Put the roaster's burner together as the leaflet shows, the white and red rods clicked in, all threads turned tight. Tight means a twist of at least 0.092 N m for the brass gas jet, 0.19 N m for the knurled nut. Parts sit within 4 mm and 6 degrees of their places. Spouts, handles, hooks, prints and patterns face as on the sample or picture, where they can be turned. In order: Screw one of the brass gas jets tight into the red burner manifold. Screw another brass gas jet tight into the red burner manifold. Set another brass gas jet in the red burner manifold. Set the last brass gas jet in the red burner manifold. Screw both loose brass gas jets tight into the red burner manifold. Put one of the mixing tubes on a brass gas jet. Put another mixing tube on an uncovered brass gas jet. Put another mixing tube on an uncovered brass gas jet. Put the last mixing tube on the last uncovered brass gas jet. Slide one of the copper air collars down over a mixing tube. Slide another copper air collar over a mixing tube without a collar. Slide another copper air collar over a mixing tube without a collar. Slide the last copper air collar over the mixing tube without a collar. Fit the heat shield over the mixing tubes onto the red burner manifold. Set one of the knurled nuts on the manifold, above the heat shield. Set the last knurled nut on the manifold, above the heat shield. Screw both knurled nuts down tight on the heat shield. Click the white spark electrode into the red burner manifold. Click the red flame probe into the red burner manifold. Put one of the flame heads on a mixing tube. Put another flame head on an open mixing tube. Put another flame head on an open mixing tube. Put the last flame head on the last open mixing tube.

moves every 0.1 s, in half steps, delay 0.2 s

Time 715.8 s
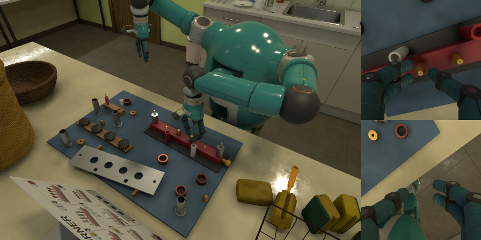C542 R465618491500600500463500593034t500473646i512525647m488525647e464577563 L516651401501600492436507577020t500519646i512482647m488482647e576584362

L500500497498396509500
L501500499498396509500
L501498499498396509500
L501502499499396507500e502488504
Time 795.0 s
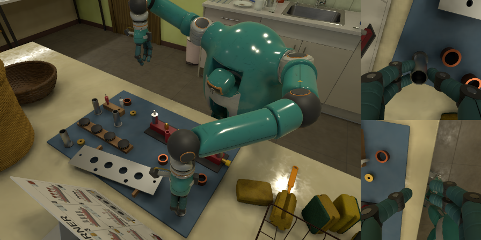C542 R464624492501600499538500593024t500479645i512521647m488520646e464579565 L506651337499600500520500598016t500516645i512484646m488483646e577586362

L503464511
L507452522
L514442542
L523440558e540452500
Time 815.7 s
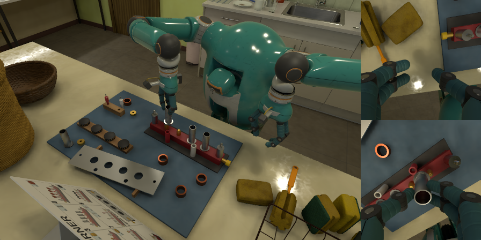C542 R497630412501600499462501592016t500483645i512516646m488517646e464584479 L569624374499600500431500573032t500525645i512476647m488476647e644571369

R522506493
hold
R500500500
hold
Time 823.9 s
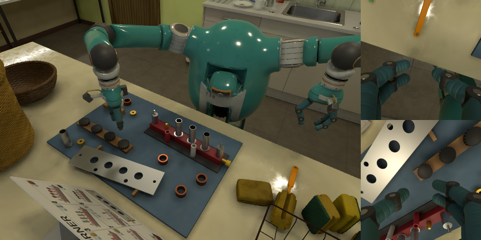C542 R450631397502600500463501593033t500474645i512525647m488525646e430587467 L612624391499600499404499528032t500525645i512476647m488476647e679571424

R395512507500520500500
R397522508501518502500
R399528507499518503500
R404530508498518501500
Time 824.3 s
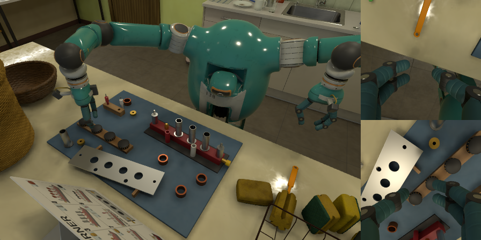C542 R426632399502600500477500597033t500474645i512525647m488525646e428587472 L612624391499600499404500528032t500525645i512476647m488476647e679571424

R416528508500516500500
R430524506501512502500
R451516503501508502500
R469510502501506502500
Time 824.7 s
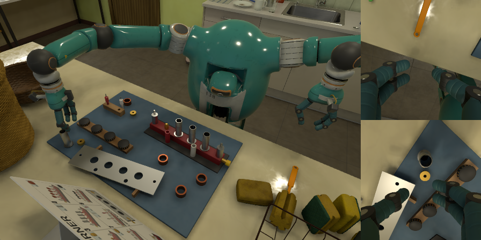C542 R406639401502600500490501600033t500474645i512525647m488525646e428590470 L612623391499600499404500528032t500525645i512476647m488476647e679571424

R484504501
hold
hold
R502500499
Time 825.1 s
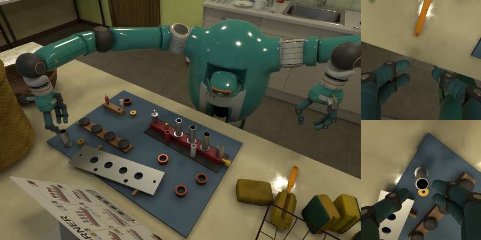C542 R398641401501600500495500600033t500474645i512525647m488525646e429591468 L612624391499600499404500528032t500525645i512476647m488476647e679571424

R502502499
R500512500
R499522503
R499536503498502501500
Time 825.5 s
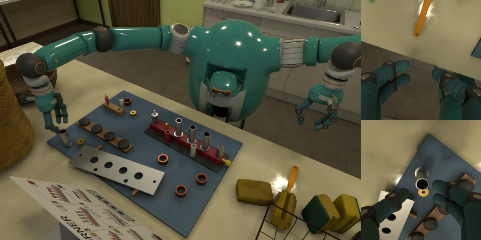C542 R398641401501600500495500600033t500474645i512525647m488525646e429591468 L612624391499600499404500528032t500525645i512476647m488476647e679571424

R500544500
R500536500
R500522500
R500510500
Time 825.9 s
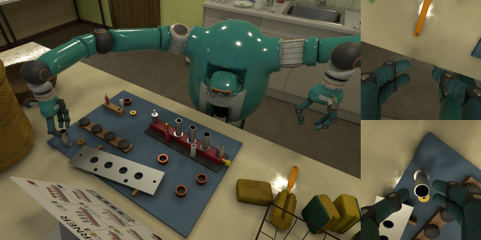C542 R398648402501600499496501600033t500474645i512525647m488525646e428594469 L612624391499600499404500528032t500525645i512476647m488476647e679571424

hold
hold
R500500500t500504500i500496500m500496500
Rt500511500i500488500m500488500
Rt500511500i500488500
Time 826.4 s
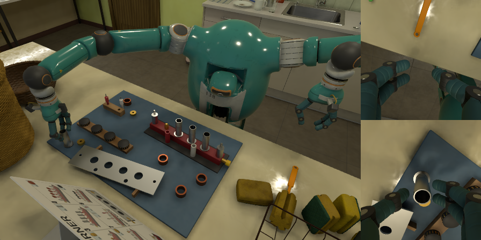C542 R398651402501600499496501600033t500474645i512525647m488525646e427596470 L612623391499600499404500528032t500525645i512476647m488476647e679571424

Rt500508500i500492500m500492500
Rt500502499i500498499m500499499
Rt500507496i500495497m500496497
Rt500512494i500491495m500493496
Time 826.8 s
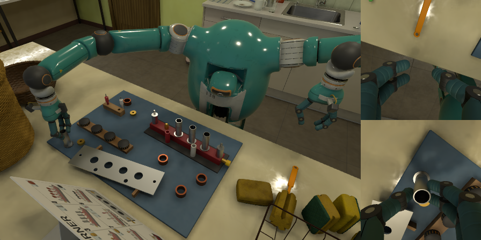C542 R398651402501600499496501600018t500482646i512517648m488517647e427596470 L612623391499600499404500528032t500525645i512476647m488476647e679571424

Rt500511495
R500498500t500512495i500490496m500491497
R500488500i500490497
R500476500t500511496
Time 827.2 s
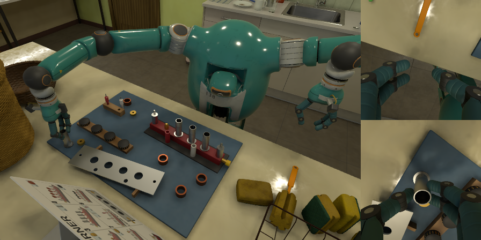C542 R397652402501600499496501600016t500483645i512517646m488516646e427596470 L612624391499600499404500528032t500525645i512476647m488476647e679571424

R500456500
R503438501
R518420503
R538418507
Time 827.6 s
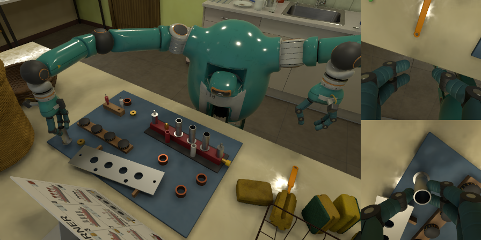C542 R398645402501600499496501600016t500483645i512516646m488516646e428594469 L612623391499600499404500528032t500525645i512476647m488476647e679571424

R567442512
R592472516
R605492518
R607498520
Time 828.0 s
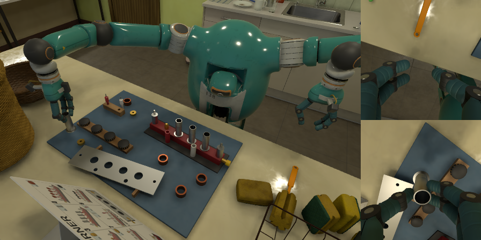C542 R408631403500600499496501600016t500483645i512516646m488516646e427587473 L612624391499600499404500528032t500525645i512476647m488476647e679571424

R607500518e496488527
R607500518
R609498519
R609498517
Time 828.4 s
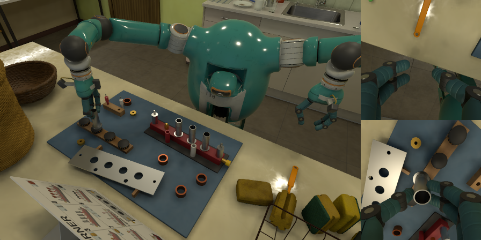C542 R432630407499600499496501600016t500483645i512516646m488516646e426585480 L612624391499600499404500528032t500525645i512476647m488476647e679571424

R607500518
R607500518
R607498518499500498500
R607498518e512492467
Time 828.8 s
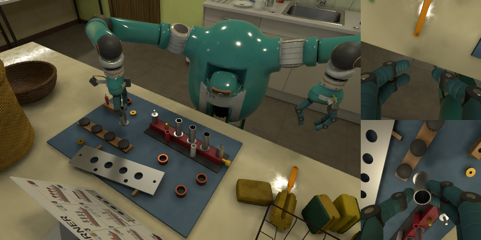C542 R455631412500600499496501600016t500483645i512516646m488516646e426584479 L612623391499600499404500528032t500525645i512476647m488476647e679571424

R605498518e516490459
R600498518e519492454
R587502516
R571502513
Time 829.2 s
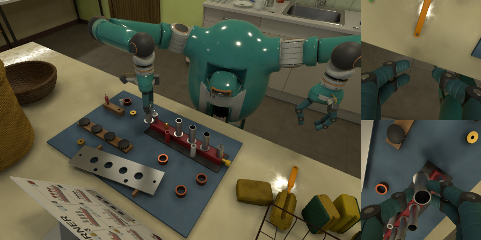C542 R478630416500600499496501600016t500483645i512516646m488516646e429582472 L612624391499600499404500528032t500525645i512476647m488476647e679571424

R547508508
R523512505
R507510502
hold
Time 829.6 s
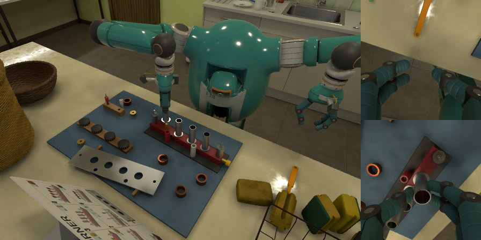C542 R492632418500600499496501600016t500483645i512516646m488516646e433582463 L612624391499600499404500528032t500525645i512476647m488476647e679571424

hold
hold
R499506498
R499512498503500501500
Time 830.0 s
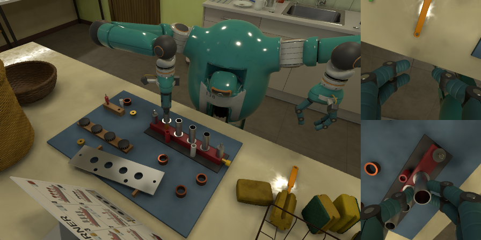C542 R492633418501600499496501600016t500483645i512516646m488516646e433583462 L612624391499600499404500528032t500525645i512476647m488476647e679571424

R500514500
R502510499
R502508499
R500506500
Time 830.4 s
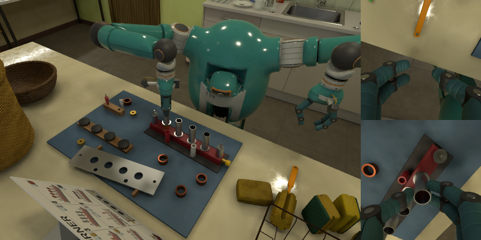C542 R492635418500600500496500600016t500483645i512516646m488516646e433584461 L612624391499600499404500528032t500525645i512476647m488476647e679571424

R498506501
R500508500
R500510500
R500512500
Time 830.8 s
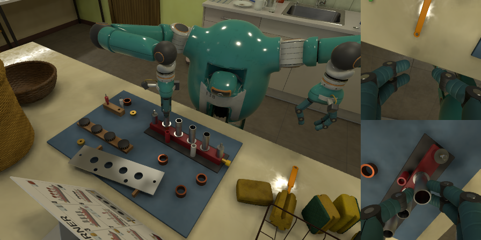C542 R492637418500600500496500600016t500483645i512516646m488516646e433585461 L612624391499600499404500528032t500525645i512476647m488476647e679571424

R500516500
R501518502
R500514500
R500508500
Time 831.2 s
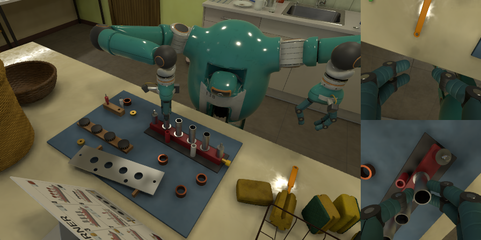C542 R492641418500600501496499600016t500483645i512516646m488516646e433586461 L612624391499600499404500528032t500525645i512476647m488476647e679571424

R500504500
R500500500
hold
hold
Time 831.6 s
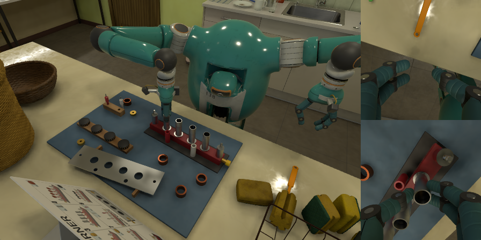C542 R492643418500600500496500600016t500483645i512516646m488516646e433588461 L612624391499600499404500528032t500525645i512476647m488476647e679571424

E492498
E468493
E435485
E404478
E388473
E391474
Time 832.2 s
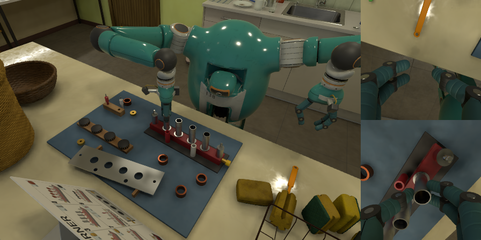C542 R492643418500600500496500600016t500483645i512516646m488516646e433588461 L612624391499600499404500528032t500525645i512476647m488476647e679571424

E412479
E446487
hold
hold
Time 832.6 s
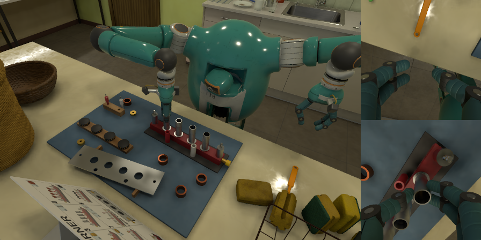C542 R492643418500600500496500600016t500483645i512516646m488516646e433588461 L612624391499600499404500528032t500525645i512476647m488476647e679571424

hold
hold
hold
hold
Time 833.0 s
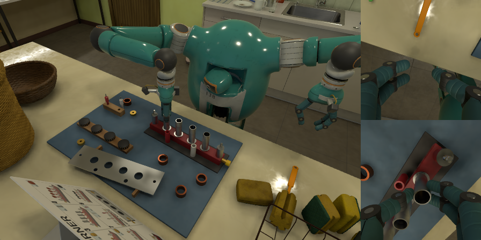C542 R492643418500600500496500600016t500483645i512516646m488516646e433588461 L612624391499600499404500528032t500525645i512476647m488476647e679571424

R500500500t500508497i500493498m500495499
Rt500502499i500498499m500498499
Rt500499500i500501500m500501500
Rt500498500i500502500m500502500
Rt500497500i500503500m500504500
Rt500496500i500505500m500505500
Rt500495500i500505500m500505500
Ri500504500
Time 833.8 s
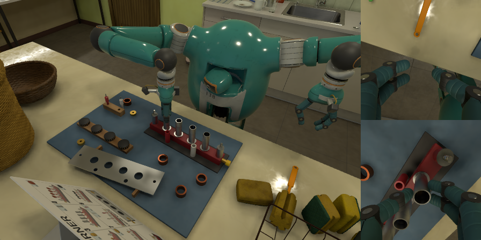C542 R492643418500600500496500600021t500480645i512519647m488518646e433588461 L612624391499600499404500528032t500525645i512476647m488476647e679571424

hold
hold
R500498500
R500492500
R500486500
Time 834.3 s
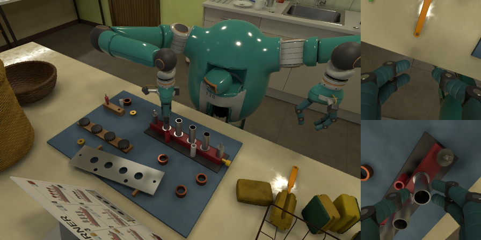C542 R492643418500600500496500600031t500475645i512524647m488523646e433588461 L612624391499600499404500528032t500525645i512476647m488476647e679571424

R500476500
R502466497m500501500
R511448481
R523440462
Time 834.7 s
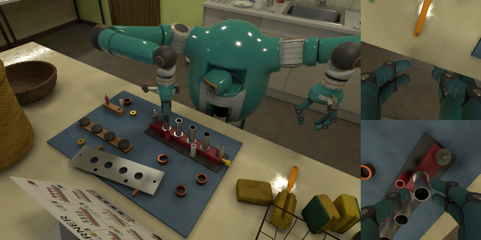C542 R492640418500600500496500600031t500475645i512524647m488523646e433586461 L612624391499600499404500528032t500525645i512476647m488476647e679571424

R539458435
R551484414e559490424
R554498406499500502500
R554500406
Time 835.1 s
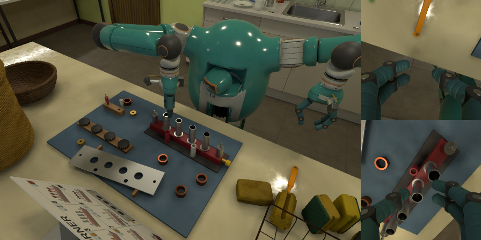C542 R497629409501600501496500600032t500475645i512524647m488524646e439582453 L612623391499600499404500528032t500525645i512476647m488476647e679571424

R555500407
R555506407
R550526411497500501500
R546546418
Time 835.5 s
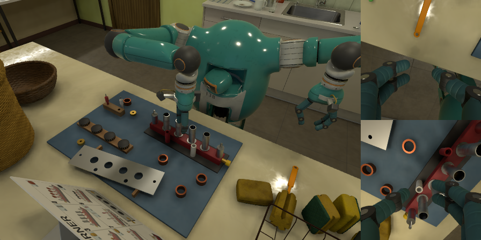C542 R507629391500600501496499600032t500475645i512524647m488524646e455582437 L612623391499600499404500528032t500525645i512476647m488476647e679571424

R539568432
R531582446
R522578460
R517562468496498499500
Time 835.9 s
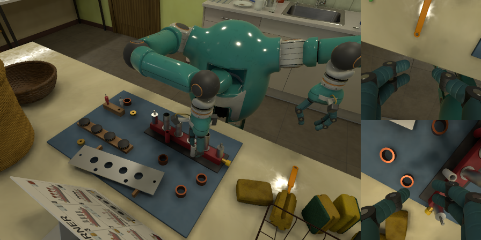C542 R519638371500600501496499600032t500475645i512524647m488524646e471587426 L612624391499600499404500528032t500525645i512476647m488476647e679571424

R512544479
R506530487
hold
R501504498
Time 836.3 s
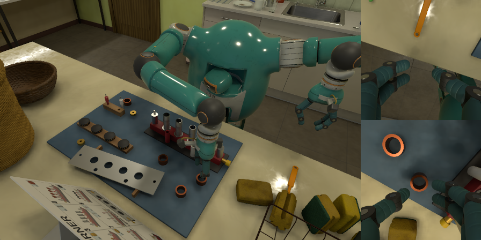C542 R523652364500600500495500600032t500475645i512524647m488524646e478595422 L612624391499600499404500528032t500525645i512476647m488476647e679571424

hold
hold
R502510501t500494500i500506500m500505500
R503522499t500493500i500507500m500507500
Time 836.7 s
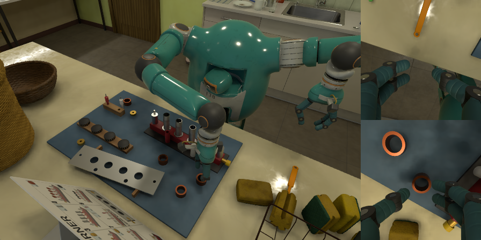C542 R524654363501600499495501600032t500475645i512524647m488524646e479596422 L612623391499600499404500528032t500525645i512476647m488476647e679571424

R503536499
R501542498
R500536500501502498500
R500522500
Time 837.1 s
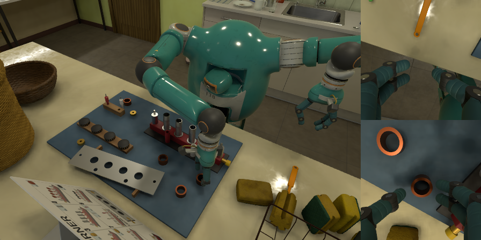C542 R524659363501600499495501600044t500469645i512530647m488530646e479598422 L612624391499600499404500528032t500525645i512476647m488476647e679571424

R500510500
hold
R500500500
hold
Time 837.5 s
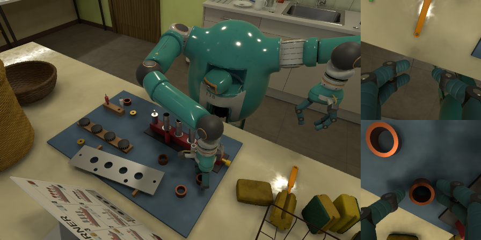C542 R524664363501600500496500600045t500468645i512531647m488531646e479601422 L612623391499600499404500528032t500525645i512476647m488476647e679571424

Rt500503500i500496500m500496500
Rt500511500i500488500m500488500
Ri500488500
Rt500511500i500490500m500489500
Rt500502499i500498499m500499499
Rt500507497i500495497m500496498
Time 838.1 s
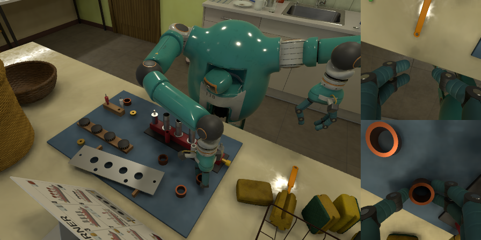C542 R524664363501600500496500600030t500476646i512522647m488523647e479601422 L612624391499600499404500528032t500525645i512476647m488476647e679571424

Rt500512495i500491496m500492497
hold
Rt500512496i500490497m500491497
R500490500
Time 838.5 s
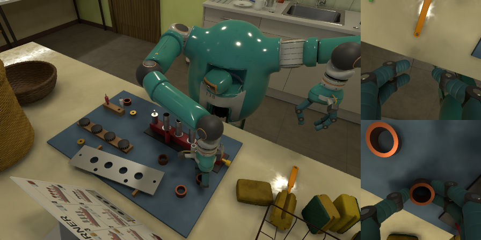C542 R524664363501600500496500600028t500477645i512522646m488522646e479601422 L612624391499600499404500528032t500525645i512476647m488476647e679571424

R502478501
R502458504
R502440508
R502420516
